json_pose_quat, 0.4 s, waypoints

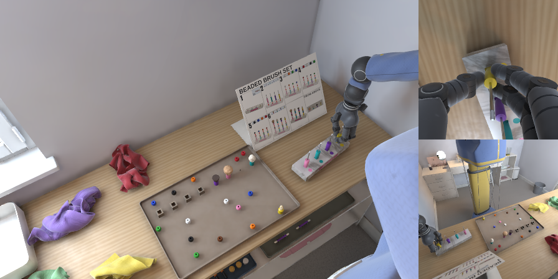R 535 -740 78, 1 1 -100, -93 36 0, 5, tips 0 -16 177, 15 13 179, -15 11 178. Base. Camera 133 215 1258, 50 -36 -79, -64 -77 -6
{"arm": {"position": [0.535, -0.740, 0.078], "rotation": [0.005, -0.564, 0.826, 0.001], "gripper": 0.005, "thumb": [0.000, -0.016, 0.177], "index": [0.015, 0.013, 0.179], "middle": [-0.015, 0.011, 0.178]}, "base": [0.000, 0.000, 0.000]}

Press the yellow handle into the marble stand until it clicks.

{"arm": {"position": [0.534, -0.739, 0.064], "gripper": 0.000, "thumb": [0.000, 0.016, 0.160], "index": [0.015, -0.014, 0.166], "middle": [-0.015, -0.011, 0.167]}}
